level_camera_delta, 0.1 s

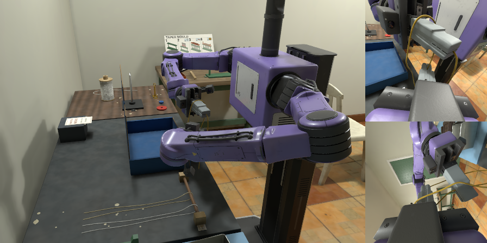R 64 337 795, 38 5 -92, -2 100 5, 0. L 59 417 819, 37 26 89, 92 0 -38, 0. Base. Camera 626, 0 42 91, 100 0 0

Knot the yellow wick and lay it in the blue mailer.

R498498508504501501500 L476484441498496500499 B500500500
